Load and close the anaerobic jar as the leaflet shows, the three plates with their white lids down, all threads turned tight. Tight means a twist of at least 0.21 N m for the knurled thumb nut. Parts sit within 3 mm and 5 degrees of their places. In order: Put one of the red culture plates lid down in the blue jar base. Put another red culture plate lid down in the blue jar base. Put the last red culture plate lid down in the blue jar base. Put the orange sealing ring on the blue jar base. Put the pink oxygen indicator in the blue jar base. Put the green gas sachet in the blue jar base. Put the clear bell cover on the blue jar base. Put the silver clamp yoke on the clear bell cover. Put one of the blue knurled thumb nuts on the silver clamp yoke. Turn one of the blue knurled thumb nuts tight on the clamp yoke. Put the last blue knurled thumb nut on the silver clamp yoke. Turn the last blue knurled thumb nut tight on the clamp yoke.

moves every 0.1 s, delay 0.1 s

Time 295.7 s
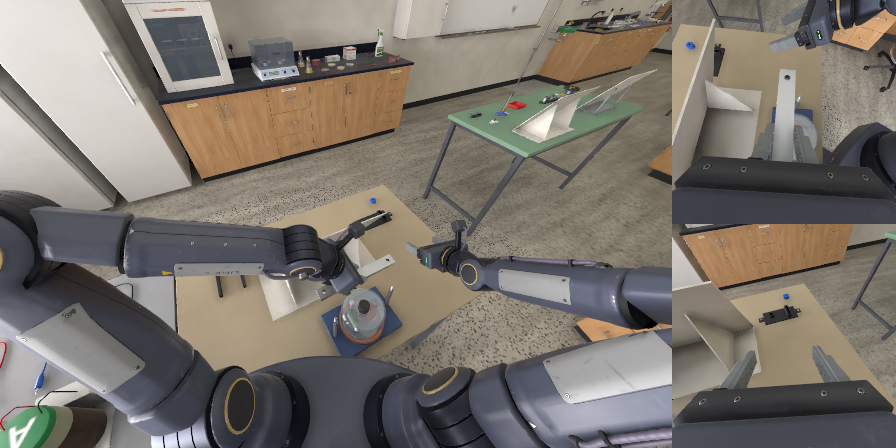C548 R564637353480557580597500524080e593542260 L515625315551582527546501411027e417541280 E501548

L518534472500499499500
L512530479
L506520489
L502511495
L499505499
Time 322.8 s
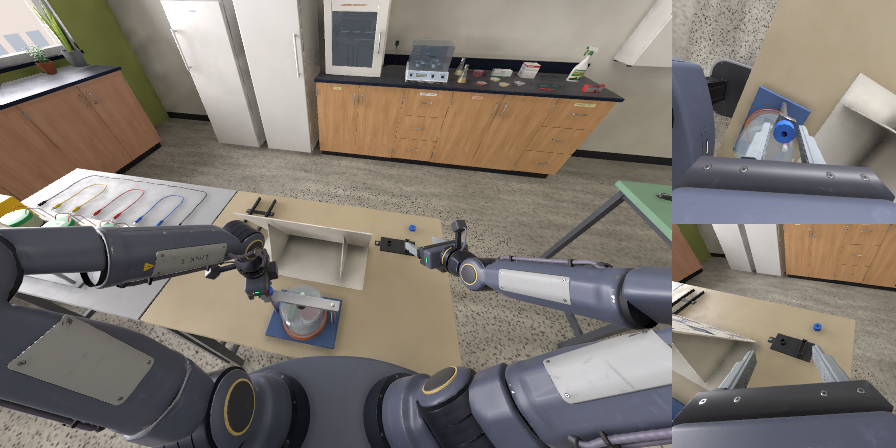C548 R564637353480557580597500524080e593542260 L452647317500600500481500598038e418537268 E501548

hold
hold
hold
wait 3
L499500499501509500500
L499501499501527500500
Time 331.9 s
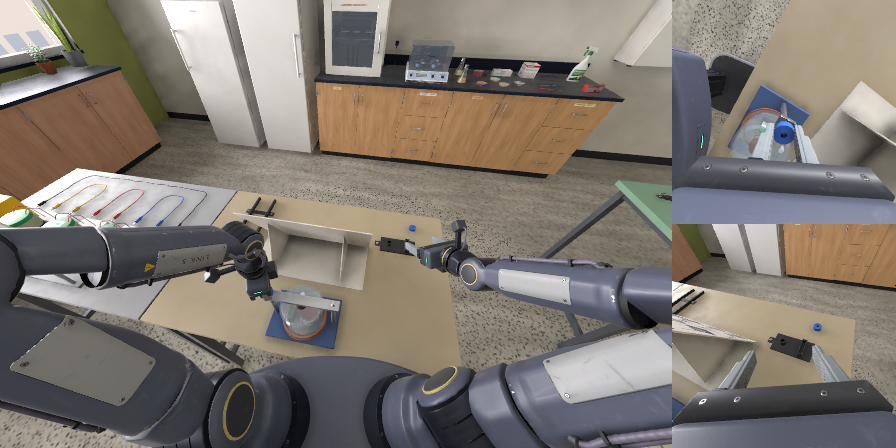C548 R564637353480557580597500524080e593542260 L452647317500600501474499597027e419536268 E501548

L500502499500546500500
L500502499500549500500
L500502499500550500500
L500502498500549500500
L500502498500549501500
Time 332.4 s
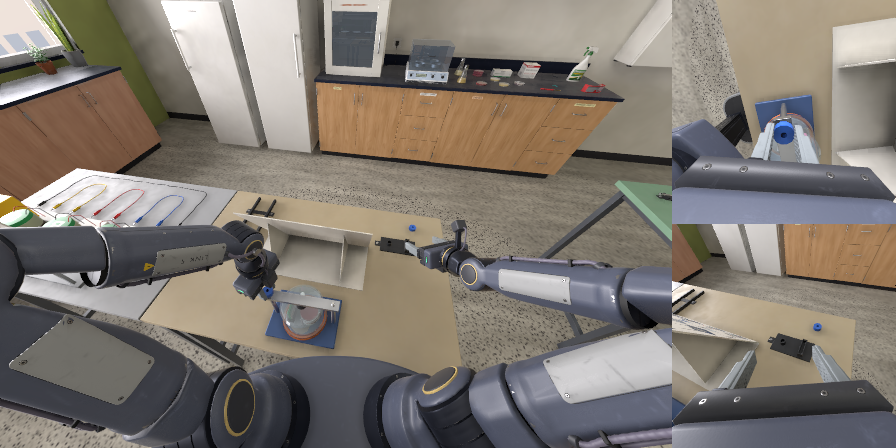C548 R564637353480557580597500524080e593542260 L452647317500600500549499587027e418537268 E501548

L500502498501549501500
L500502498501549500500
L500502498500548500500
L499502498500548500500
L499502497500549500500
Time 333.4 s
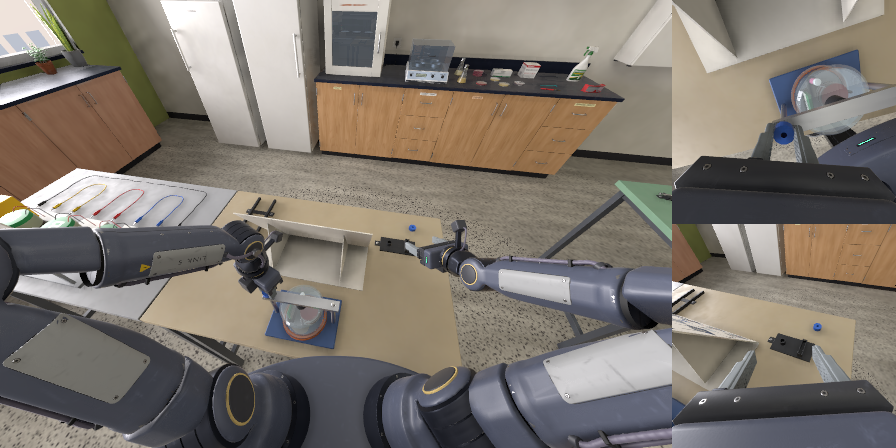C548 R564637353480557580597500524080e593542260 L452647317501600500579500438027e415538269 E501548

L498502498501550501500
L498502498501549501500
L498502498501548501500
L498501499501549501500
L498501499501549501500
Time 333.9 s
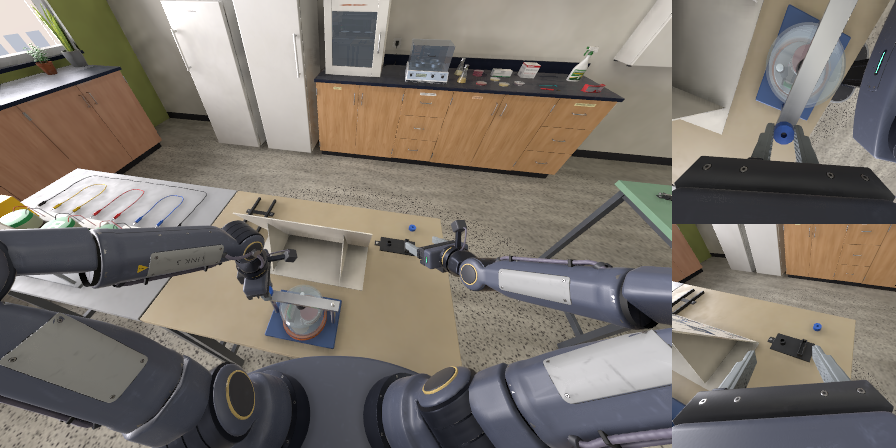C548 R564637353480557580597500524080e593542260 L452647317501600500504500400027e413539270 E501548

L498501499501549501500
L498501499501549501500
L498501499501548501500
L498501500501549501500
L498501500501549501500
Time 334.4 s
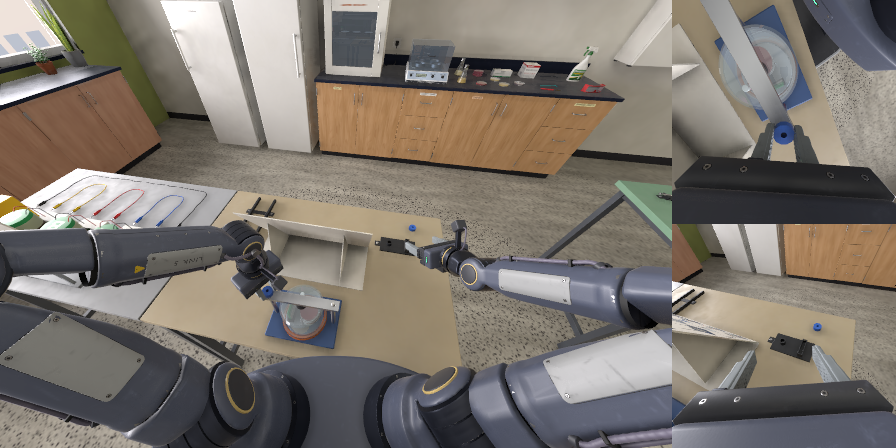C548 R564637353480557580597500524080e593542260 L452647317501600500427500431027e411541270 E501548

L498501500501549500500
L498501500501550500500
L499501500501550500500
L499501500501549500500
L499501500501545500500
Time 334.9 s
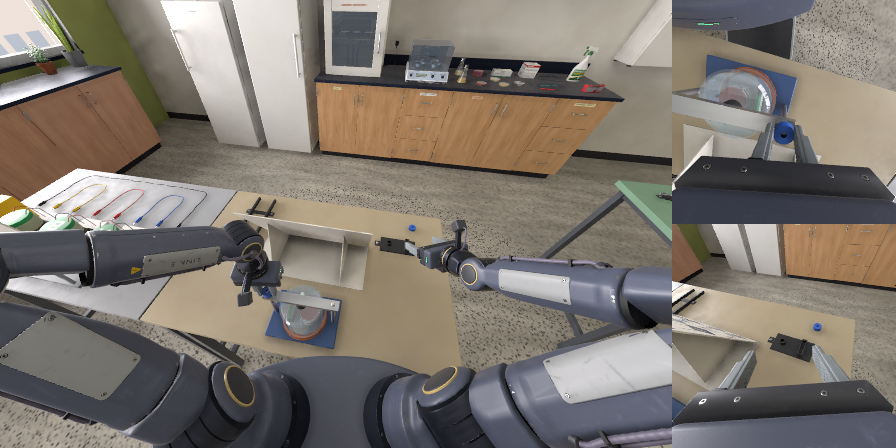C548 R564637353480557580597500524080e593542260 L452647317500600500401500511027e407543271 E501548

L499501500501530500500
hold
hold
hold
L500500499500500500500
hold
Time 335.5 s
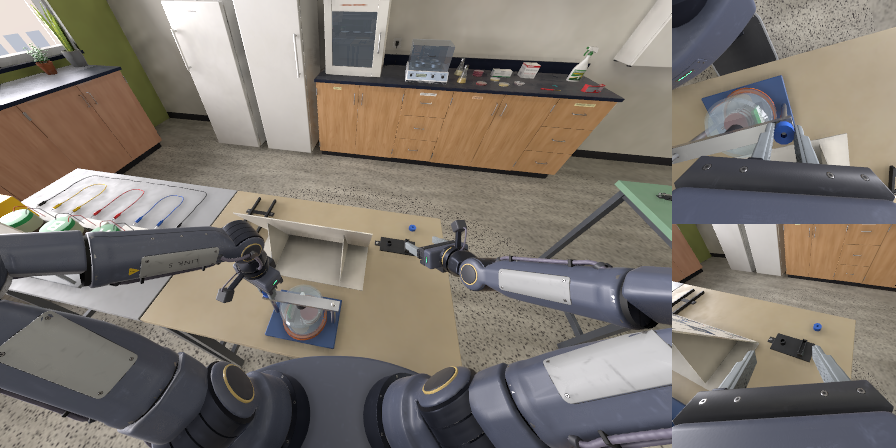C548 R564637353480557580597500524080e593542260 L452647317500600500414500552027e405545272 E501548

hold
hold
L500500499500500500511
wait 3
L500499499501492500500
L500499500501472499500
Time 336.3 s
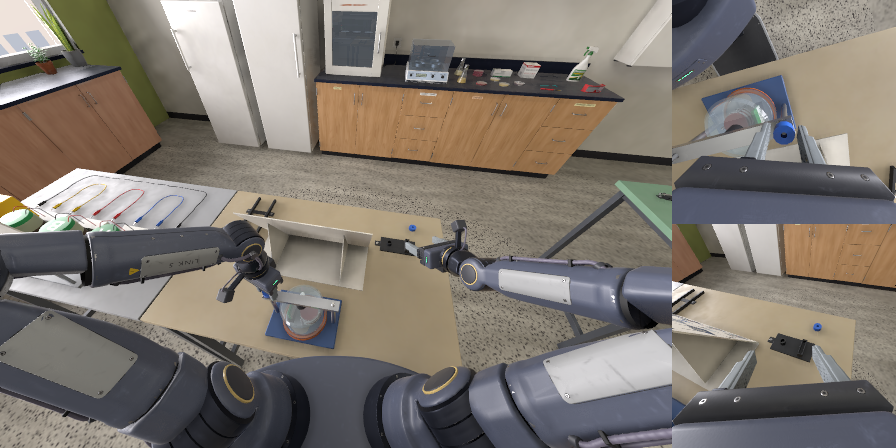C548 R564637353480557580597500524080e593542260 L452647317500600500414500551038e405545272 E501548

L500500500501454499500
L499500500500446500500
L500499499500445500500
L500499499500445500500
L500499499500445500500
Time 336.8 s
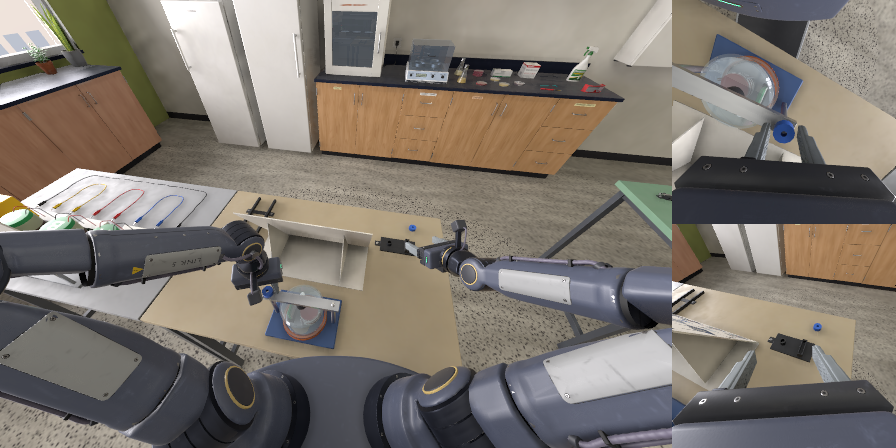C548 R564637353480557580597500524080e593542260 L452647317500600501404500470038e409542271 E501548

L500499500500445499500
L500499499501446499500
L499499499501446500500
L500499498500444500500
L500500499500445499500
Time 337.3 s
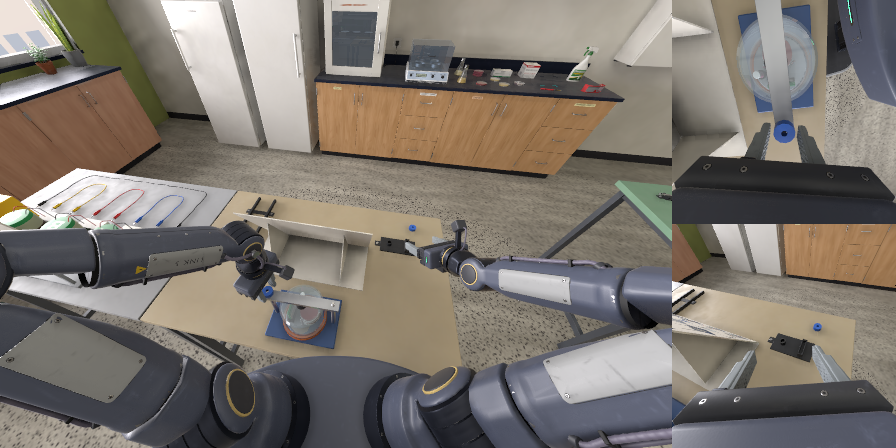C548 R564636353480557580597500524080e593542260 L452647317500600501471501404038e412540270 E501548

L500500499500445499500
L499500499500445500500
L500499499500444500500
L500499499500445500500
L500499499500445499500
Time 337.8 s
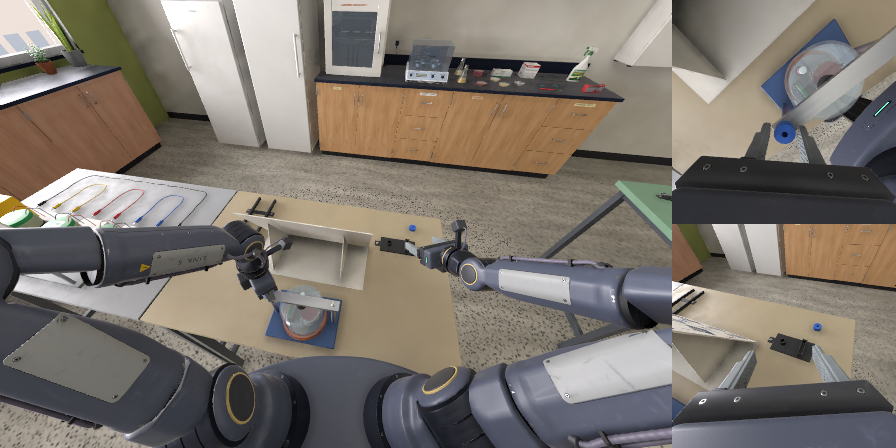C548 R564637353480557580597500524080e593542260 L452647317500600500564500423038e415539269 E501548

L500500499500444500500
L500500499500445500500
L500499499500446500500
L499499498501445500500
L499499498501446500500
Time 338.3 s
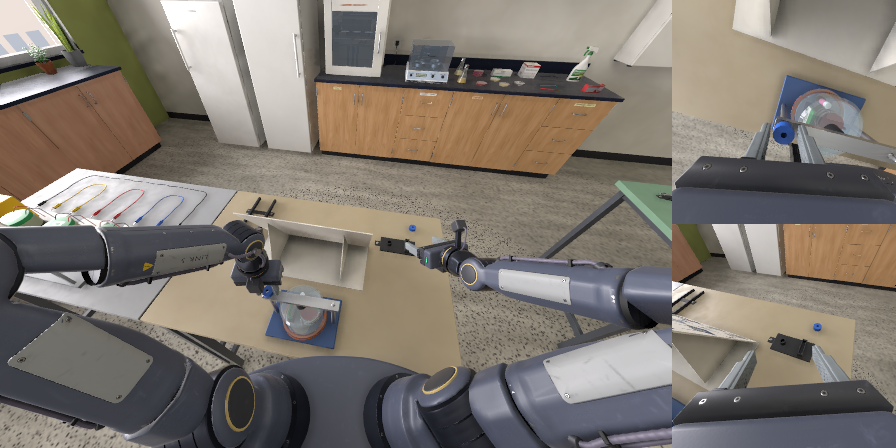C548 R564637353480557580597500524080e593542260 L452647318500600500600500510038e417538269 E501548

L500500499500445499500
L500500500500444499500
L500500499500445500500
L500499498500444500500
L500499499500444500500
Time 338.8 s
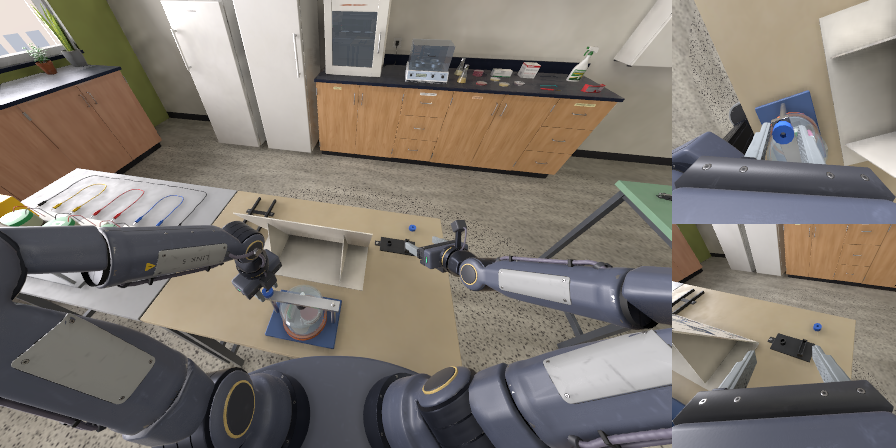C548 R564637353480557580597500524080e593542260 L452647317500600501547499588038e419537268 E501548

L499499499500446499500
L499500499500453499500
L500500499500473500500
hold
L500499499500499500500
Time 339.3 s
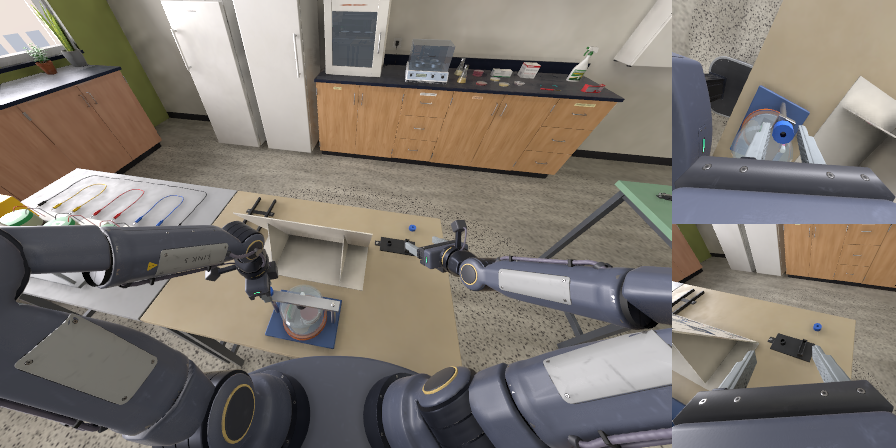C548 R564637353480557580597500524080e593542260 L452647318500600501476499597038e420536268 E501548

L499499498500500500476
hold
hold
hold
hold
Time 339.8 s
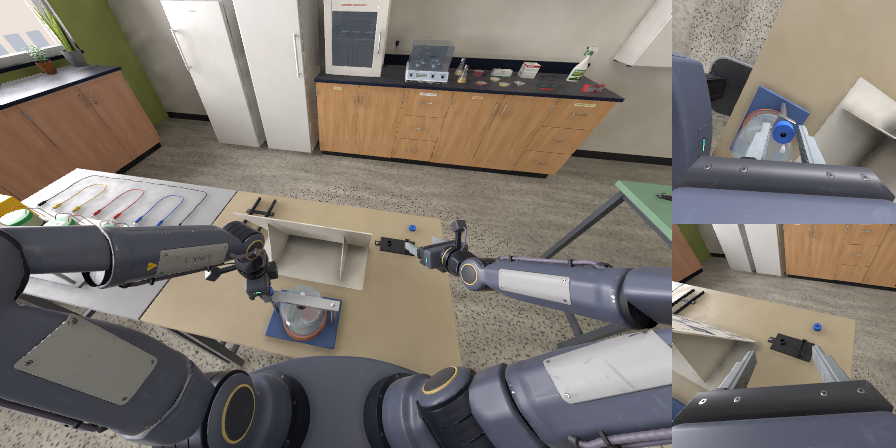C548 R564637353480557580597500524080e593542260 L452647317500600501476499597035e420536268 E501548

hold
hold
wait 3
L500500499500507500500
L500501499500525500500
L500502499500541500500
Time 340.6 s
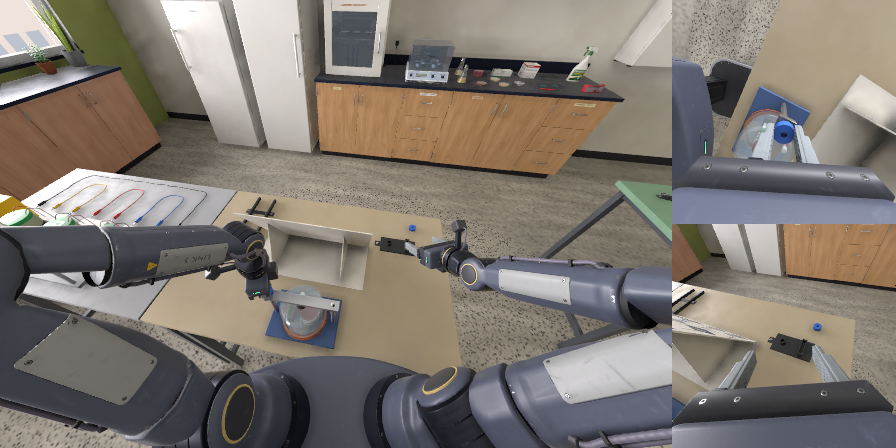C548 R564637353480557580597500524080e593542260 L452647317500600501484499599027e420536268 E501548

L500503499500547500500
L500502499500549500500
L500502499500549500500
L500502499500548500500
L500502499500549500500
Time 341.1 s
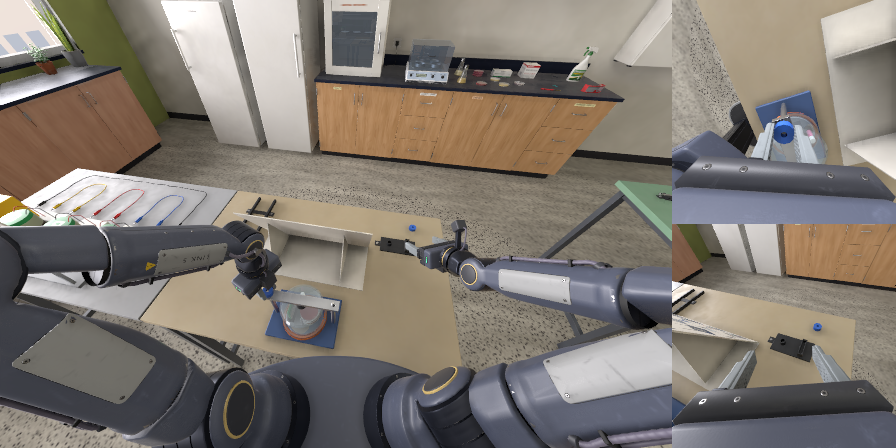C548 R564637353480557580597500524080e593542260 L452647318500600500562499579027e419537268 E501548

L500502499500550500500
L500502499501549500500
L500502499501549500500
L500502499501548500500
L500502499501549500500
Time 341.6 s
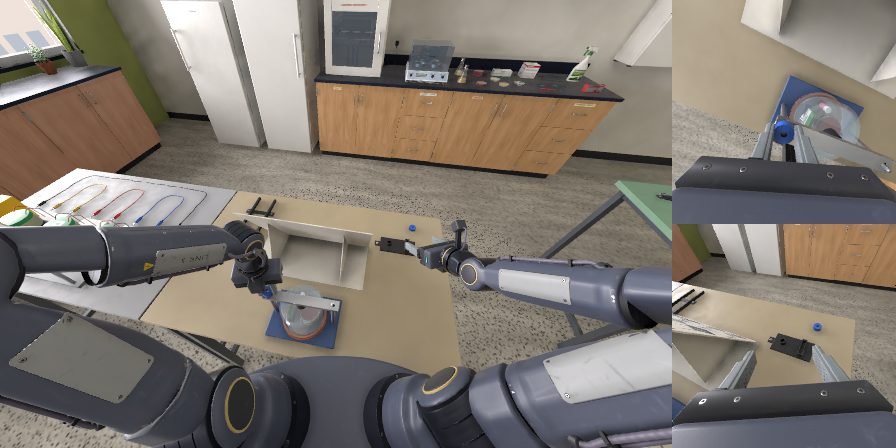C548 R564637353480557580597500524080e593542260 L452647318500600500600500504027e417537269 E501548

L499502499501550500500
L499502499501549500500
L499502499501549501500
L499502499501549501500
L499502499501548501500
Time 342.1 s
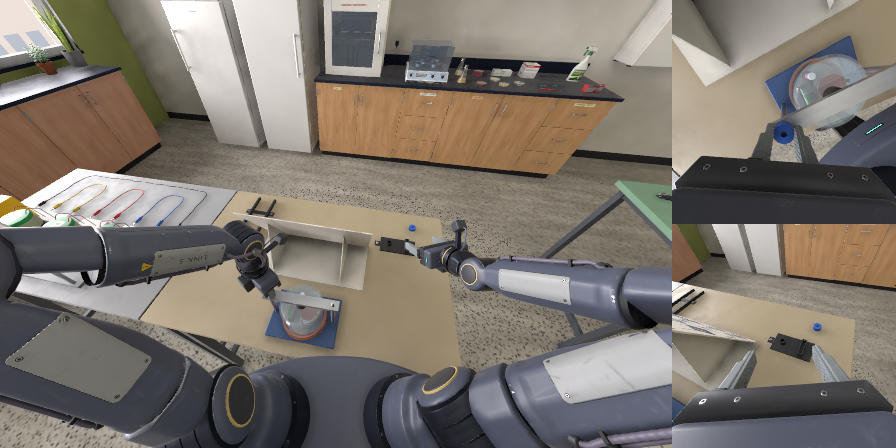C548 R564637353480557580597500524080e593542260 L452647318500600500567500426027e416538269 E501548

L499502499501549501500
L499501499501549501500
L499501499501549501500
L499501499501549501500
L499502499501549500500
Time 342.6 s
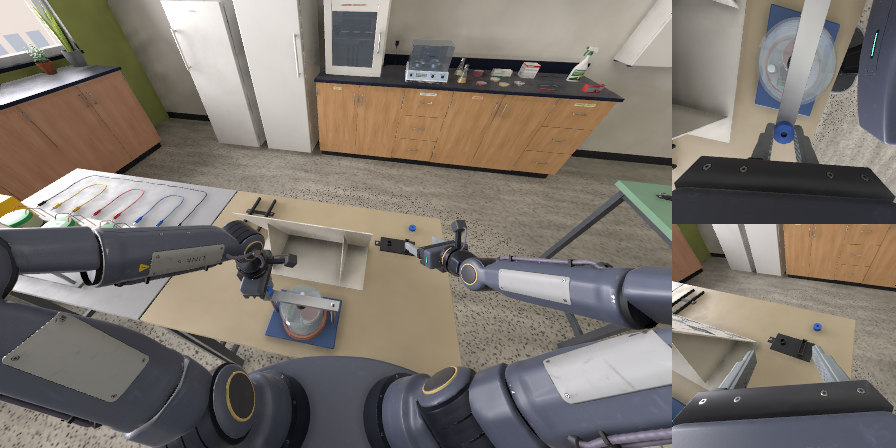C548 R564637353480557580597500524080e593542260 L452647317500600500488500401027e414539270 E501548

L499501499501549500500
L499501500501550500500
L499501500501549500500
L499501500501549500500
L499501500501549500500
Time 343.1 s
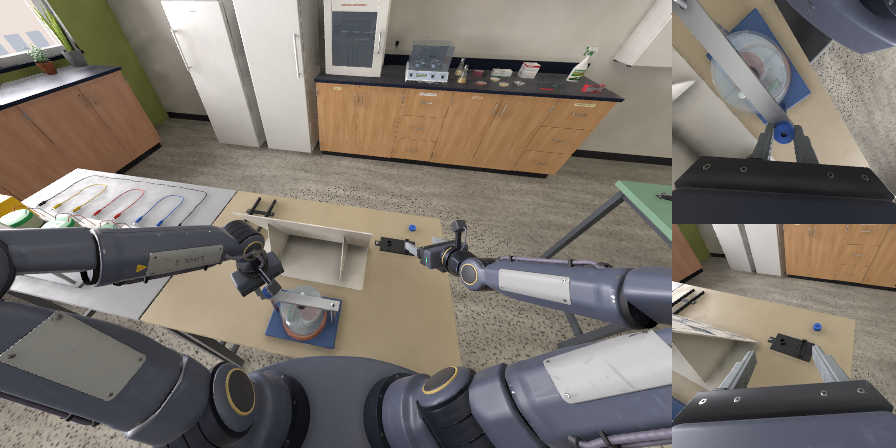C548 R564636353480557580597500524080e593542260 L452647317500600500416500445027e411541271 E501548

L499501500501549500500
L499501500501548500500
L499501500501548500500
L499501500501545500500
L500501500501528500500
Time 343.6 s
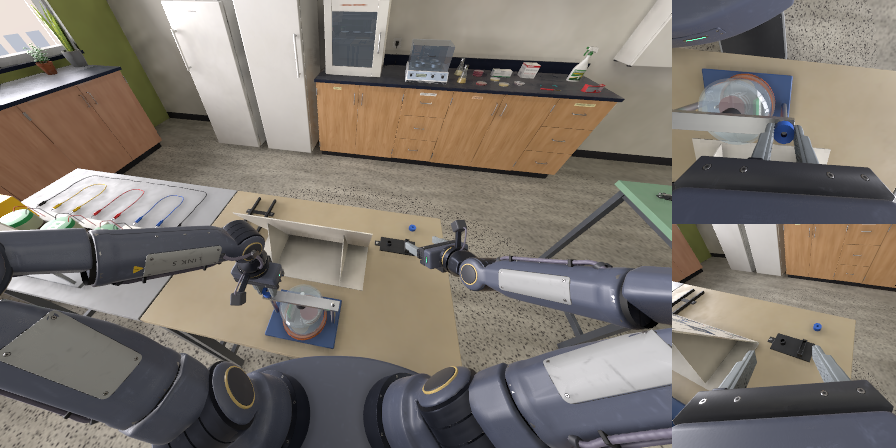C548 R564636353480557580597500524080e593542260 L452647317500600500404500528027e408542272 E501548

hold
hold
L500500499500500500511
hold
hold
hold
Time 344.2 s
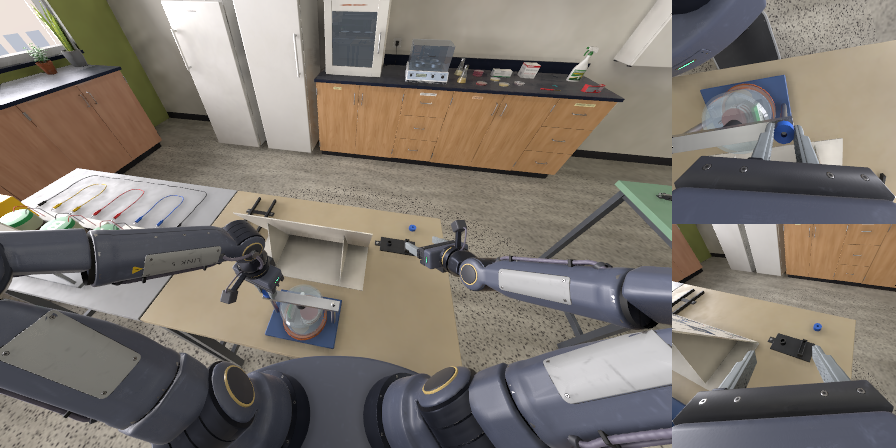C548 R564637353480557580597500524080e593542260 L452647317500600500410500543029e408543272 E501548

hold
L500499499501487500500
L499500499501466499500
L500500499501451499500
L500500499500445500500
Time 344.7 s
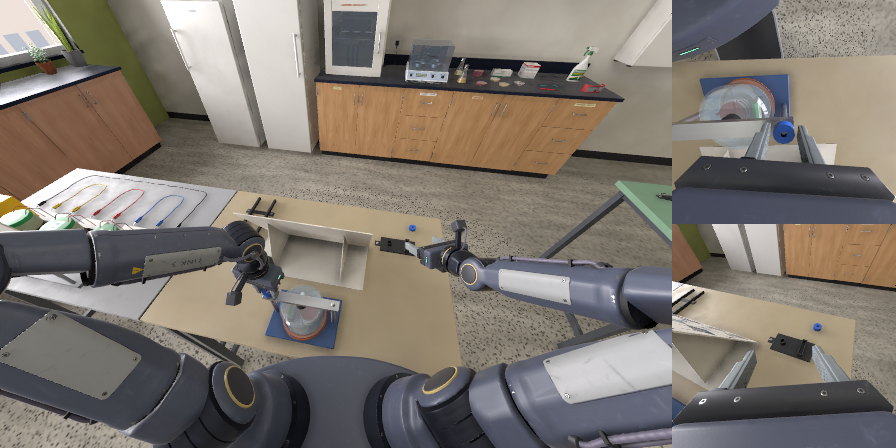C548 R564636353480557580597500524080e593542260 L452648317500600501403500524038e409542271 E501548

L500499499500445500500
L499499499500444499500
L500499499500445499500
L500500499500446500500
L500500499500445500500
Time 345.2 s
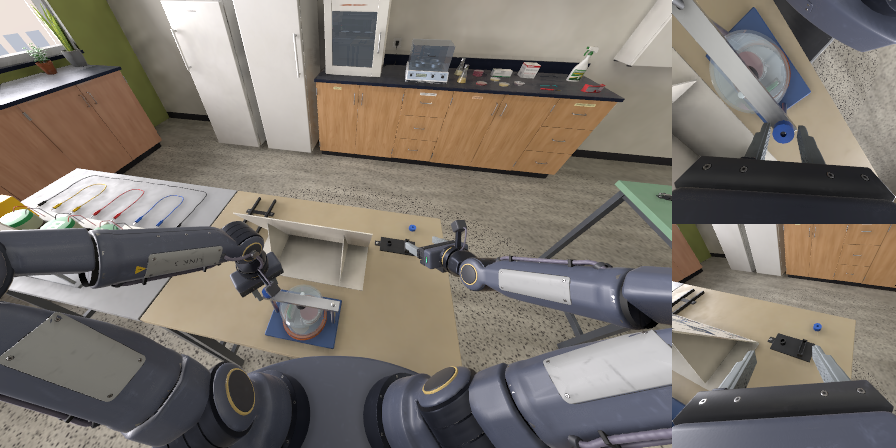C548 R564636353480557580597500524080e593542260 L452648317500600500427501432038e412540270 E501548

L500499499500445500500
L500499499500445499500
L500499499501444500500
L499500499501445500500
L499499499500444500500
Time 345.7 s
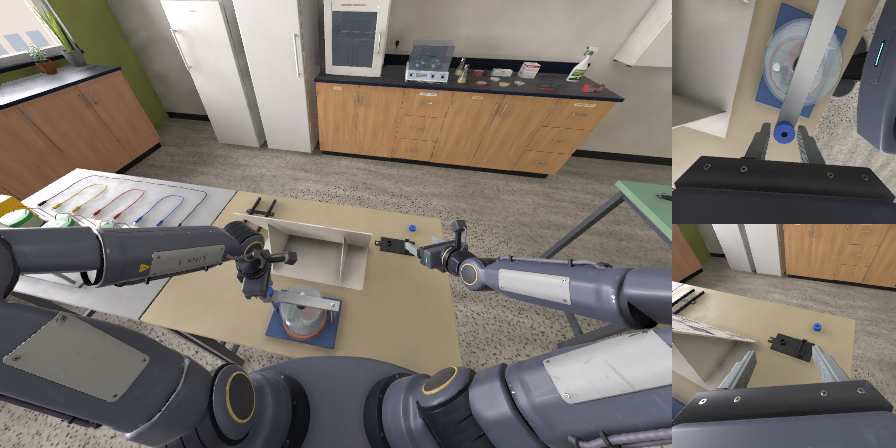C548 R564637353480557580597500524080e593542260 L452648317500600501515500401038e415539270 E501548

L500499499500445499500
L500499499500445499500
L500500498500445500500
L500500499500446500500
L500500499500445500500
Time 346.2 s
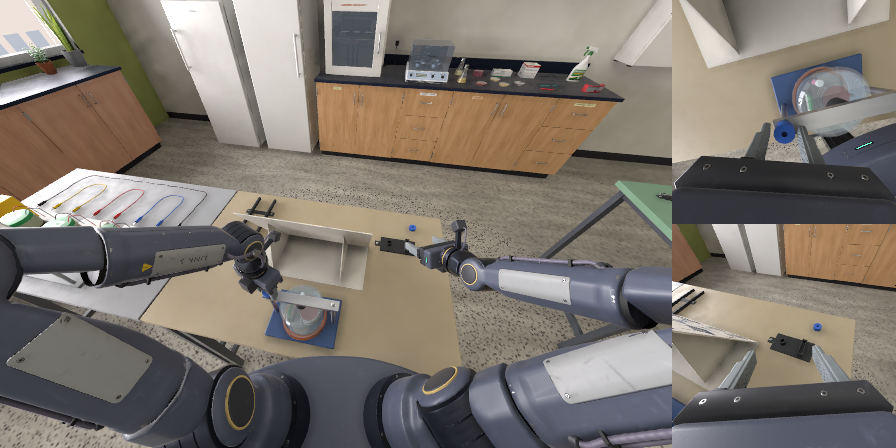C548 R564637353480557580597500524080e593542260 L452648317500600500591500458038e417538269 E501548

L500499499500445500500
L500499499500444500500
L499500499501446500500
L499500499501444499500
L500499498500444499500
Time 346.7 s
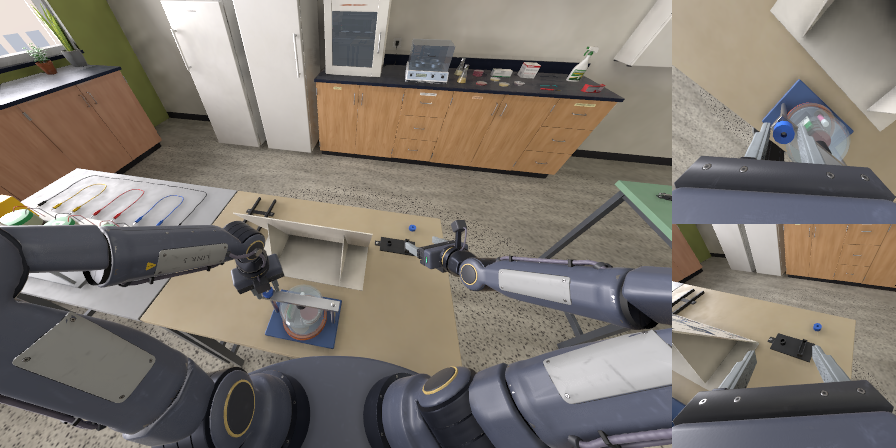C548 R564637353480557580597500524080e593542260 L452648318500600501585500552038e419537269 E501548

L500499498500446500500
L500499499500446500500
L500500499500444500500
L499500499500444499500
L499500499500459499500
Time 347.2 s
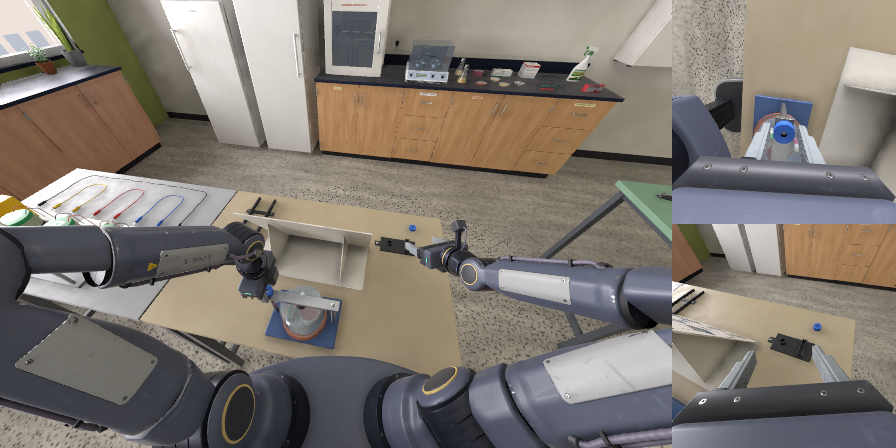C548 R564637353480557580597500524080e593542260 L452648317500600501503499600038e420536268 E501548

L500499499500479500500
hold
L500499499500500500476
hold
hold
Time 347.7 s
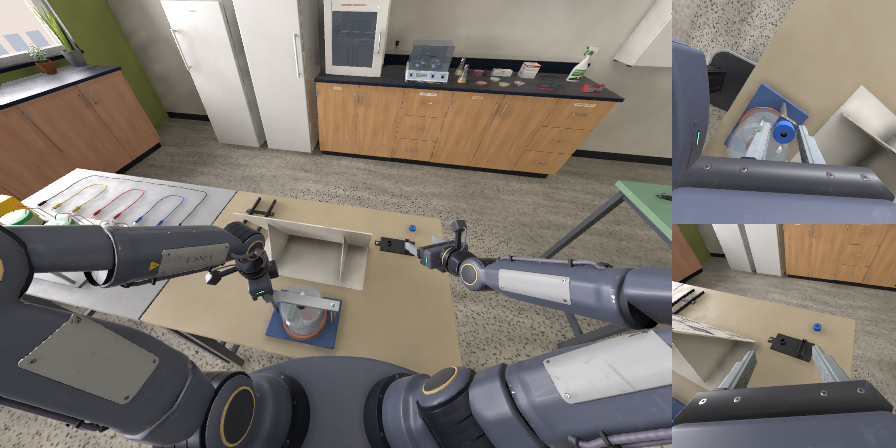C548 R564637353480557580597500524080e593542260 L452648317500600501467499594038e421536268 E501548

hold
hold
hold
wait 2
L500500499500505500500
L500501499500521500500
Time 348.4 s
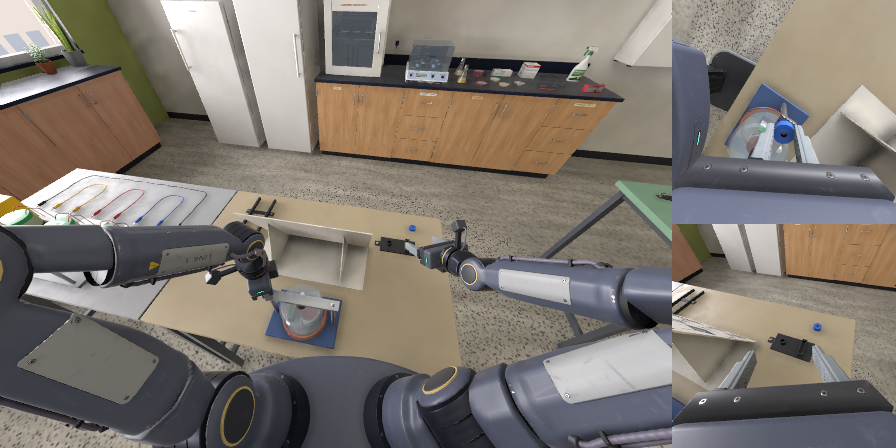C548 R564637353480557580597500524080e593542260 L452648317500600500467500594027e421536268 E501548

L500502499500538500500
L500503499500548500500
L500503499500550500500
L500503499501549500500
L500503499501550500500
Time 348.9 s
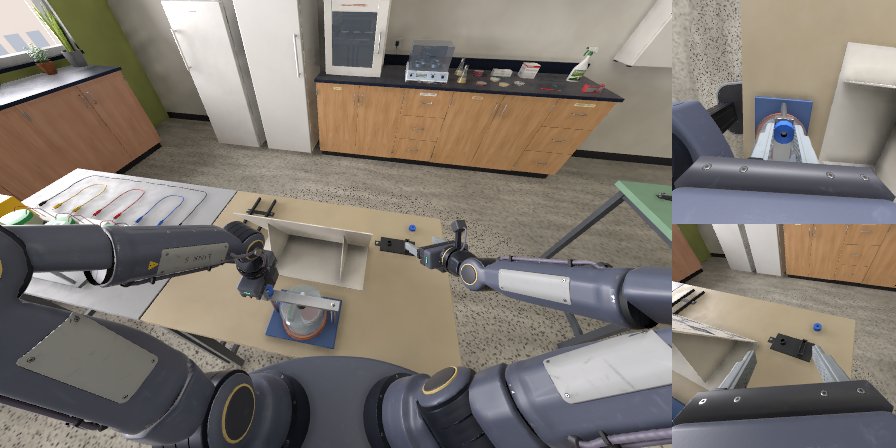C548 R564637353480557580597500524080e593542260 L452648318500600500528500596027e420536269 E501548

L500503499501550501500
L500503499501549501500
L500502499501549500500
L500502499500549500500
L500503499500549500500
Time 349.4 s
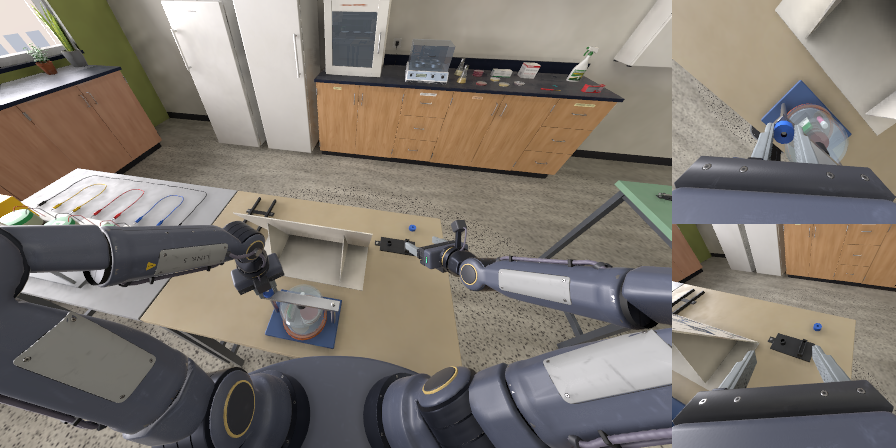C548 R564637353480557580597500524080e593542260 L452648318500600500592500540027e418537269 E501548

L499503499500549500500
L499502499501549500500
L499502499501550500500
L499503499500550500500
L499503499500549501500
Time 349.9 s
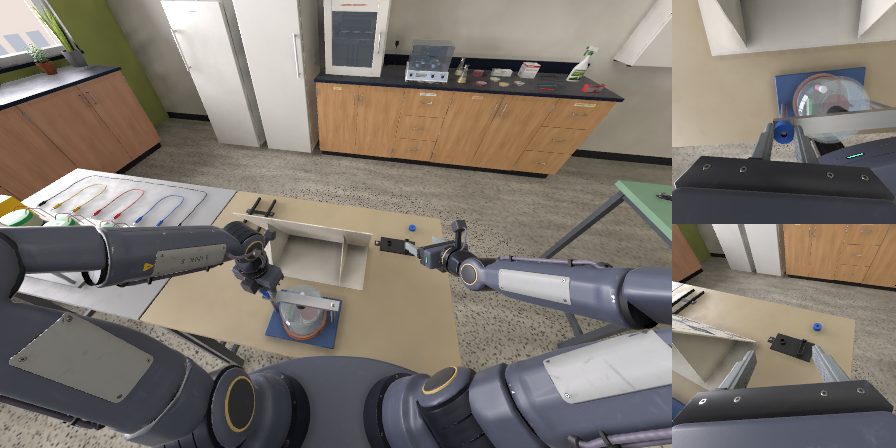C548 R564637353480557580597500524080e593542260 L452648318500600500590500456027e417538269 E501548

L499503499501550501500
L499502499501549501500
L499502499501550501500
L499502499501549501500
L499502499501549501500
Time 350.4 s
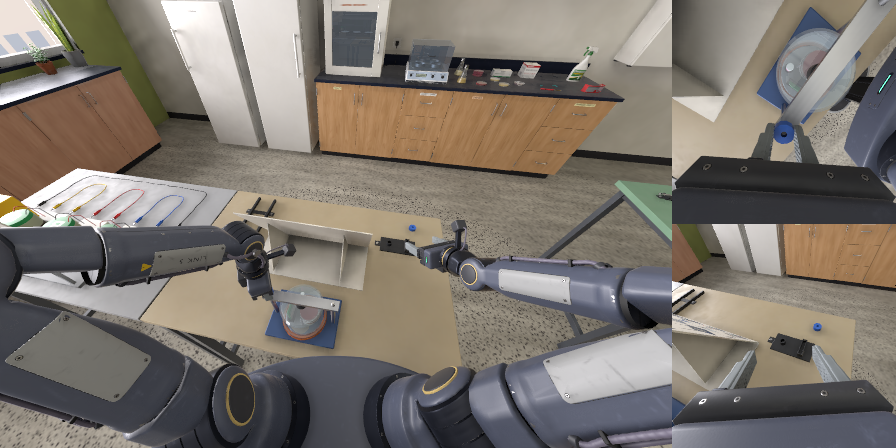C548 R564637353480557580597500524080e593542260 L452648318501600500524500403027e415539270 E501548

L499502499501550501500
L499502499501550501500
L499502499501549501500
L499502499501540500500
L499502499501532500500
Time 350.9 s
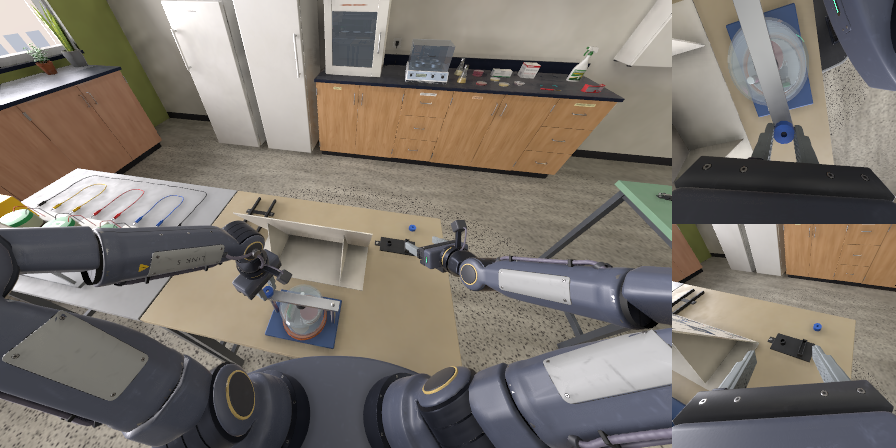C548 R564637353480557580597500524080e593542260 L452648317500600500442500418027e413540270 E501548

L499502499501527500500
L499502499501524500500
L499502499501517500500
hold
hold
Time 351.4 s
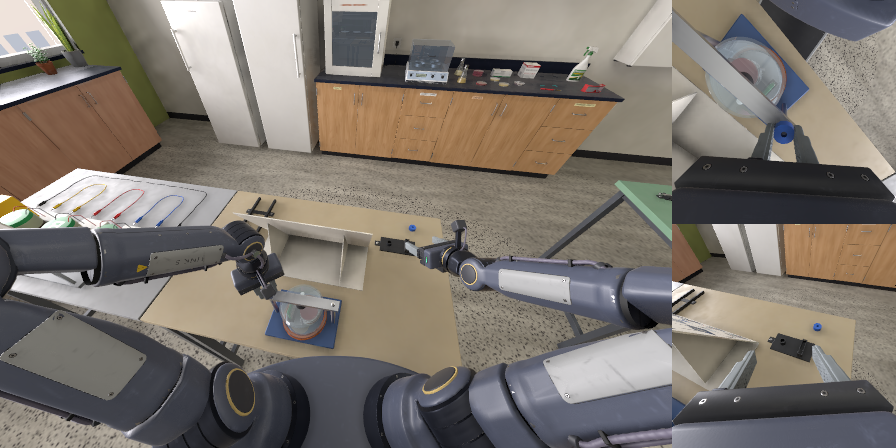C548 R564637353480557580597500524080e593542260 L452648317500600500412500452027e412541271 E501548

hold
L499502499501505500500
L499502499501514500500
L499502499501521500500
L499501499501524500500
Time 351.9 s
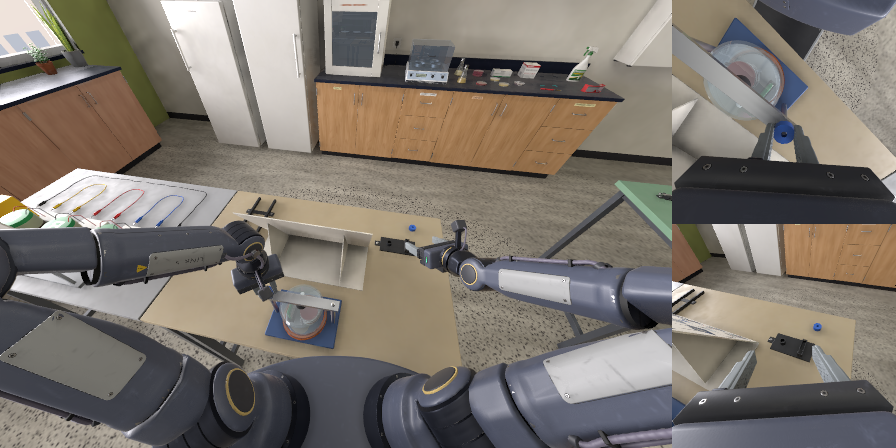C548 R564637353480557580597500524080e593542260 L452648317500600500408500460027e411541271 E501548

L499501499501521500500
hold
L500501499500505500500
hold
hold
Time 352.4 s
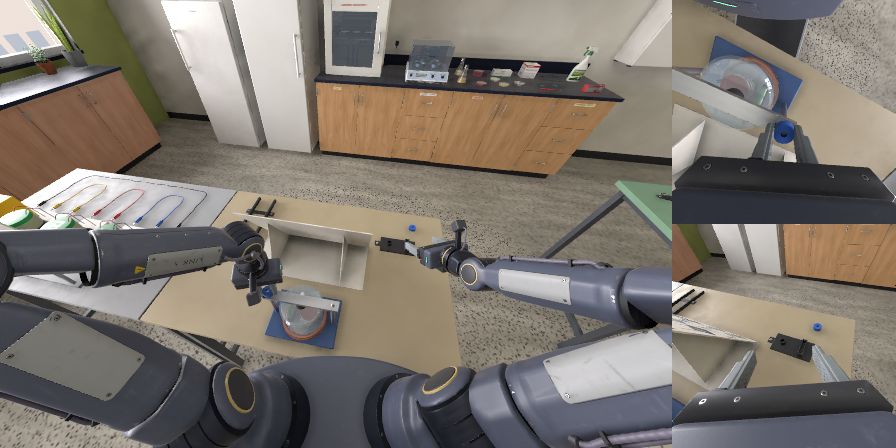C548 R564636353480557580597500524080e593542260 L452648318500600501401500483027e411541271 E501548

L500500499500500500500
hold
hold
hold
L500500499500500500511
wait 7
R503504507497499499495 L499495499500501500500
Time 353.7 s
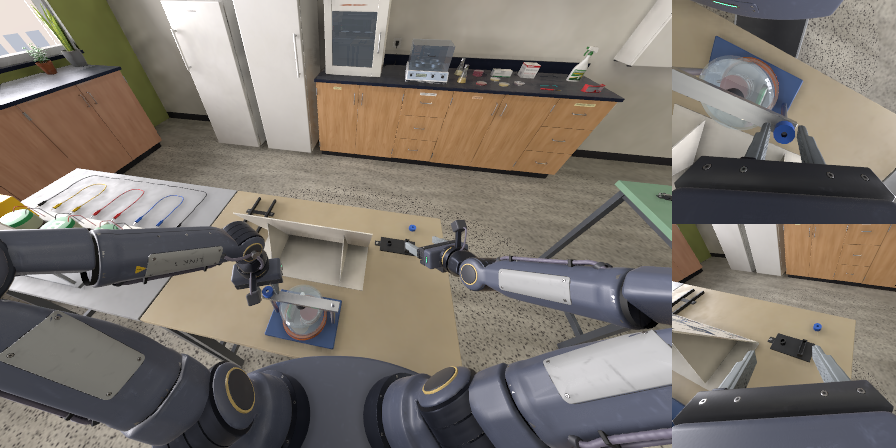C548 R564636353480557580597500524080e593542260 L452648318500600501401500483038e411541271 E501548

R508510517494497497489 L500489498500502500540
R514518531489495496500 L500478499500502500540
R519524541486493494484 L500471499500501500540
R522528548483492493500e508524551 L500473499500500500540
R523529550482492493494e500526556 L500480499500500500528
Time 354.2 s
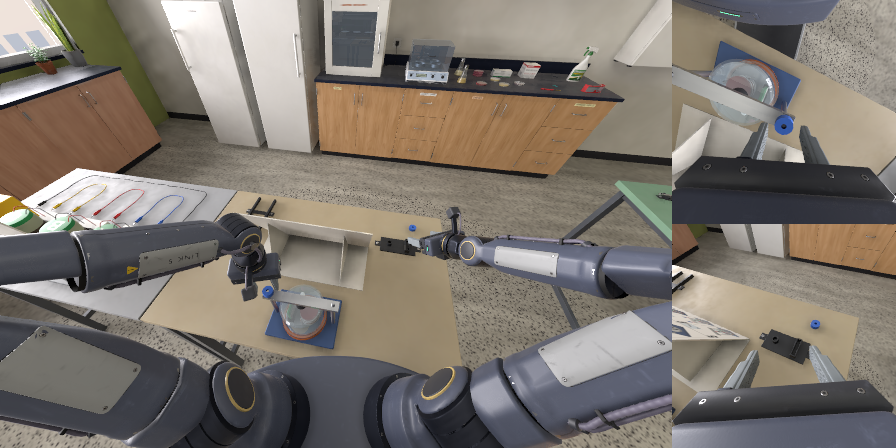C548 R570643365479569569595499530064e599549271 L452640317500600501401500486052e413538264 E501548

R522528551482492493500e497531558 L500489499
R523528550483492492497
R521529548484493492500
R518531546486493493500 L499500498
R511532538489495495500
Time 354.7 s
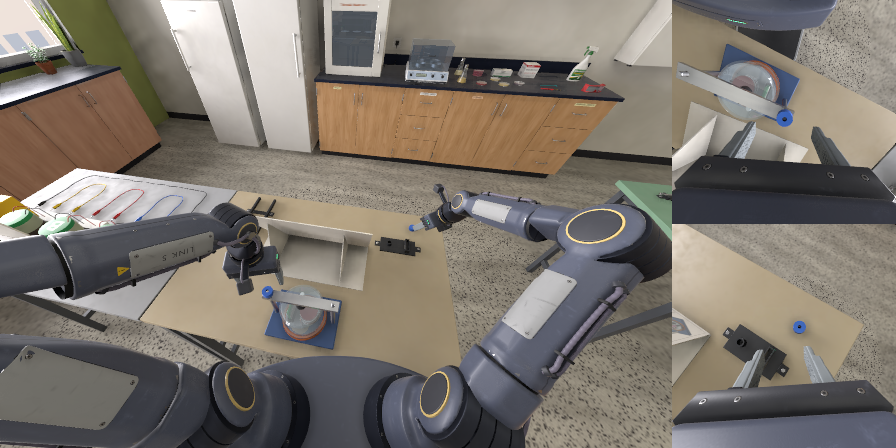C548 R581659391480589541590499544055e598566299 L452635317500600501401500486080e415537259 E501548

R505529527493497497500
R501519515
R501508506
hold
hold
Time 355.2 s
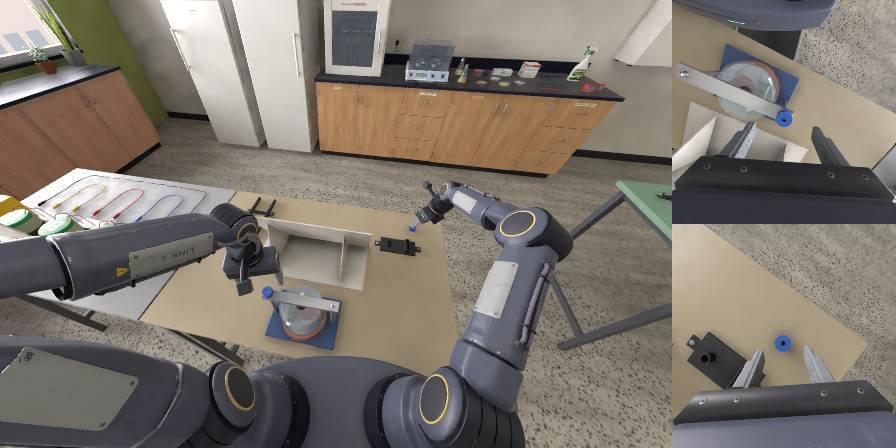C548 R584671403482594529587501550055e593583315 L452635317500600501401500486080e416537259 E501548

hold
R499499499
R499499499
hold
R499499499
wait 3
R497506503
R494514506500500499500
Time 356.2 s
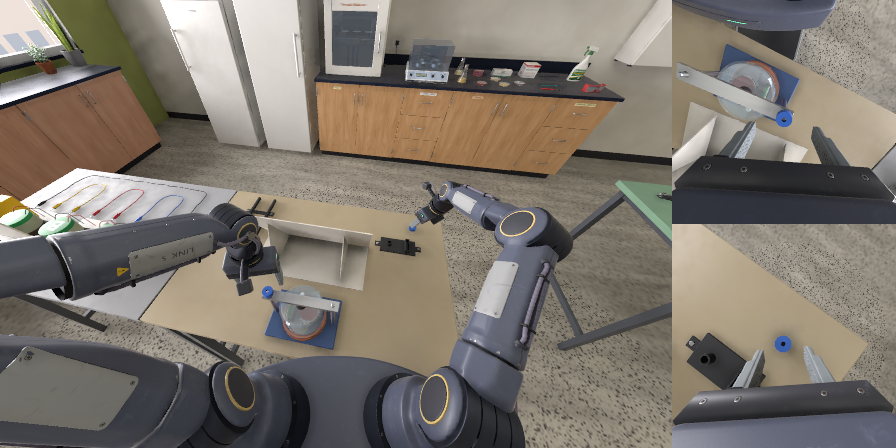C548 R584671404483594530587500549055e593583315 L452635317500600501401500486080e416537259 E501548

R492522508
R494523507
R497519504
R498511501
hold
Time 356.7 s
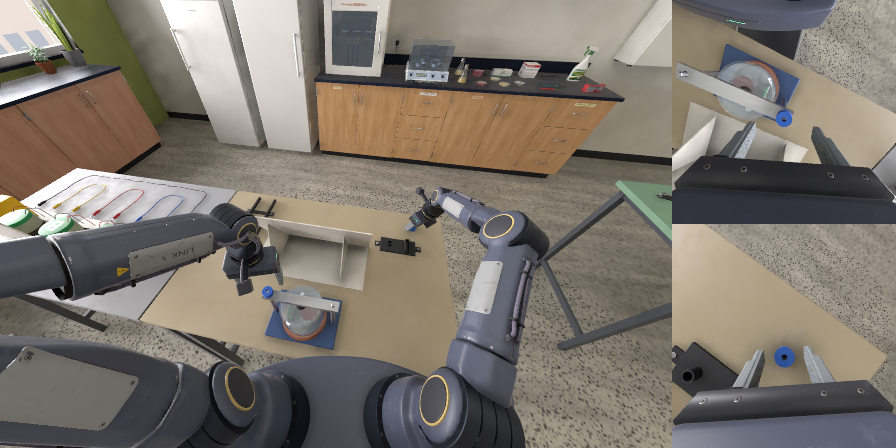C548 R581681407483594529587500549055e590591319 L452635317500600501401500486080e416537259 E501548

hold
hold
R500499499500500500460
R500499499500500500460
R500499499500500500460
hold
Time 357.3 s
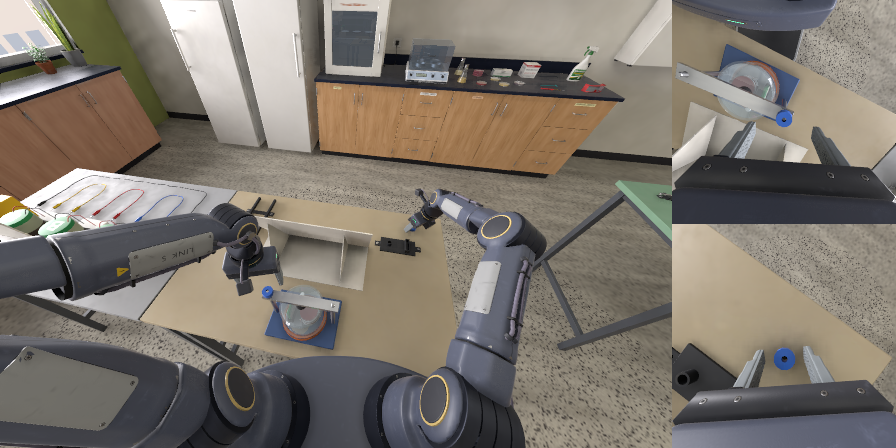C548 R581682407484594530587500549047e590591320 L452635317500600501401500486080e416537259 E501548

R500499499500500500474
hold
hold
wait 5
R499493498e502498498 L493499499
R497485496500499500500e504492494 L485500500
